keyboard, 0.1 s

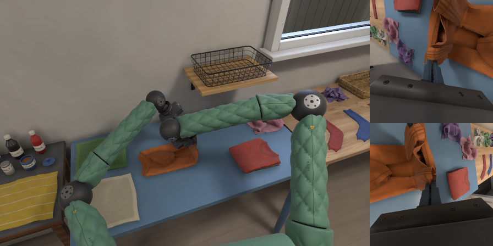R 30 774 803, 44 76 48, 76 -60 25, 3. L -20 774 937, 56 80 19, -76 60 -25, 3. Base. Camera 1714, -1 64 77, 100 1 0

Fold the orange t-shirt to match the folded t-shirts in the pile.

R> a13 s5 x3 L> a14 r1 s5 x2
